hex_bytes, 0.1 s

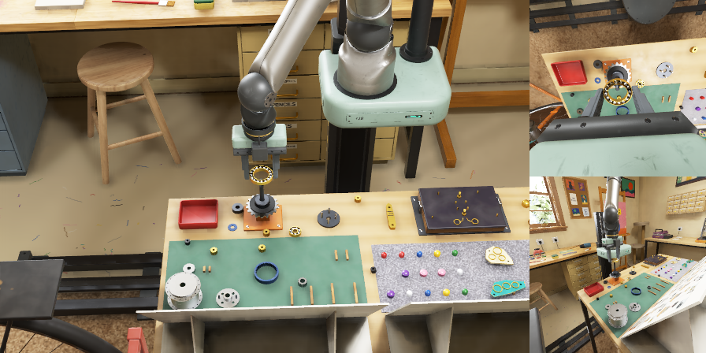R -40 1114 1113, 0 100 0, 100 0 2, 51. Base. Camera 1266, -2 71 70, 100 3 0

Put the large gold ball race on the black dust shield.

7FF800880800800800972800800800
